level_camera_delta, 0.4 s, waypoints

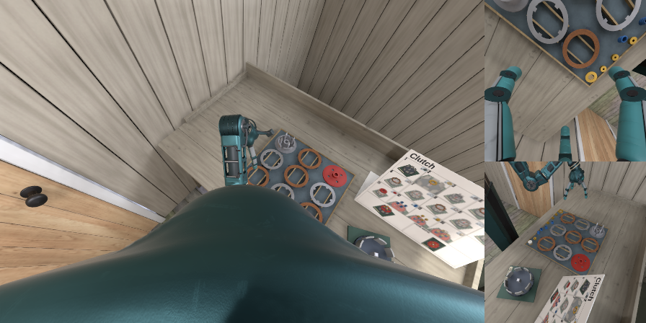R 8 648 387, 0 100 0, -52 0 -86, 148, tips 0 -84 153, 73 42 153, -73 42 153. Base. Head 1 63. Camera 834, 0 89 46, 100 0 0

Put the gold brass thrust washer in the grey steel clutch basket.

R500558501500500500500 B500500500
